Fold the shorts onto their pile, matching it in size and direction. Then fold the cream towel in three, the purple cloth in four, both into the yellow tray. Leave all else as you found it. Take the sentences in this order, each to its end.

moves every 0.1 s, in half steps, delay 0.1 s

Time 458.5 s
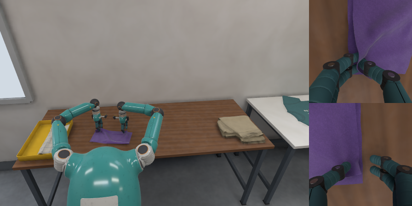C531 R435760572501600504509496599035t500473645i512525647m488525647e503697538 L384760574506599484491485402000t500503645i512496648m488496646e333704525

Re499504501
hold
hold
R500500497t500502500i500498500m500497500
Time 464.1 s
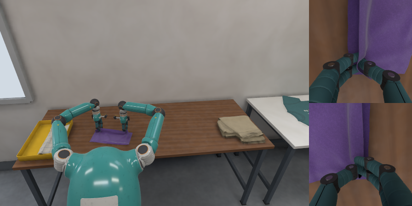C531 R437758568500600499509501600000t500498644i512497645m488501647e505697537 L384760574506599484491485402000t500503645i512496648m488496646e333704525

L500500503
Rt500514491i500492494m500487491 L500500503503500500500t500482489i500516491m500513493
Rt500495498i500510500m500506498 L500500503t500502497i500498497m500496499
Rt500479502i500524502m500520500 L500498503504500498500t500519500i500483499m500482501
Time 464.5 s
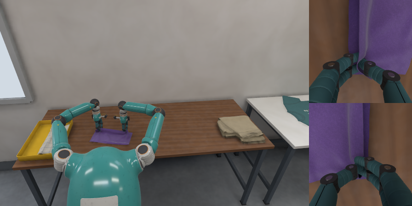C531 R437757568500600499509501600000t500498643i512498644m488501646e505697537 L384760574506599485491486401000t500503645i512496648m488495646e333704525

Ri500521502m500518500 L502498504504500498500t500523501i500481499m500479501
R500500500t500475504i500521503m500523501 L500500503506500500500t500521501i500480500m500482501
Rt500489501i500511501m500512501 L500500503t500509500i500490500m500492500
R500498500t500496500m500506500 L500498503503500500500t500502500m500498500
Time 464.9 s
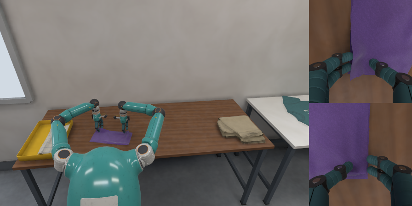C531 R437757568500600499509501600031t500474646i512521647m488523646e505697537 L384760575506599488491489401033t500526645i512476646m488475647e332704524

L502498504503500500500
Rt500501500m500499500 L500500503506500500500
L500500503
L500500503503500500500e498490496
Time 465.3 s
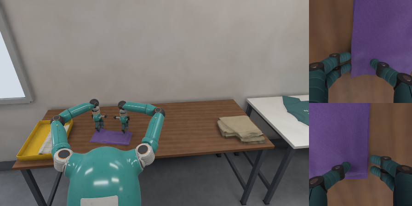C531 R437757568500600499509500600035t500473646i512525647m488525646e505696537 L384760575507599491491492401035t500526645i512475646m488475647e332704524

Re501496499 L500500503503500500500e498490496
R500498500 L500498503504500498500e496500499
Le496502499
hold
